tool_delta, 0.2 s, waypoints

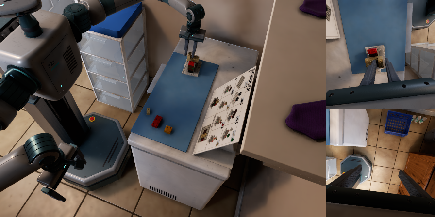R -308 844 252, 0 100 0, -34 0 -94, 128. L 162 947 991, 0 100 0, -96 0 30, 29. Base. Camera 1927, 1 84 55, 100 -1 0

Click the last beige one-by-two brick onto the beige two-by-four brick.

R500500500 L500500491500500500500 B500500500
